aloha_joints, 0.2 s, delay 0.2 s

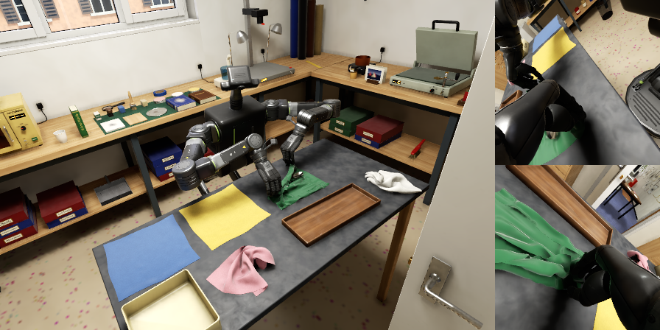R joints 100 41 -80 127 59 -95 83, 463 -112 35, 0 0 -100, 100 -1 0, 22, tips 15 29 125, 21 65 126, 4 66 126, -13 66 122, -28 68 109. L joints 96 54 -74 131 105 -65 -14, 339 90 41, 0 0 -100, 0 100 0, 0, tips 12 -51 121, 21 -44 124, 1 -52 126, -12 -47 122, -28 -49 110. Torso joints 174. Base. Camera 1253 -754 823, -70 46 -54, 59 80 -8
[1.676, 0.950, -1.291, 2.285, 1.841, -1.135, -0.247, 0.00, 0.012, -0.051, 0.121, 0.021, -0.044, 0.124, 0.001, -0.052, 0.126, -0.012, -0.047, 0.122, -0.028, -0.049, 0.110, 1.744, 0.719, -1.396, 2.223, 1.030, -1.649, 1.444, 0.23, 0.015, 0.029, 0.125, 0.021, 0.065, 0.126, 0.004, 0.066, 0.126, -0.013, 0.066, 0.122, -0.028, 0.068, 0.109, 0.174, 0.000, 0.000, 0.000]

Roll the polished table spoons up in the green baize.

[1.676, 0.950, -1.291, 2.284, 1.841, -1.135, -0.248, 0.00, 0.019, -0.075, 0.107, 0.018, -0.029, 0.115, 0.005, -0.041, 0.120, -0.012, -0.047, 0.122, -0.028, -0.050, 0.109, 1.716, 0.722, -1.413, 2.229, 0.993, -1.635, 1.453, 0.23, 0.015, 0.028, 0.125, 0.021, 0.066, 0.126, 0.004, 0.066, 0.126, -0.013, 0.066, 0.122, -0.028, 0.068, 0.109, 0.174, 0.000, 0.000, 0.000]
